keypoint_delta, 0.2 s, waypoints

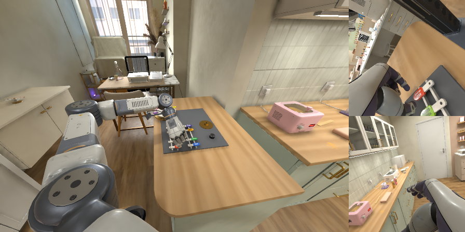R 498 73 -65, 20 55 81, 96 -28 -5, 96, tips 15 -12 123, 21 106 124, 4 106 125, -13 107 122, -28 104 102. L 25 448 418, 37 93 6, -15 0 99, 12, tips 15 -28 124, 15 -67 125, 6 -43 74, -10 -40 66, -22 -39 60. Base. Head 43 34. Camera 496, 0 56 83, 100 0 0

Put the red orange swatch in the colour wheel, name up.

R500500500 L500511501500500496499500505t500500500i500500500m500500500l500500500 B500500500 E500500
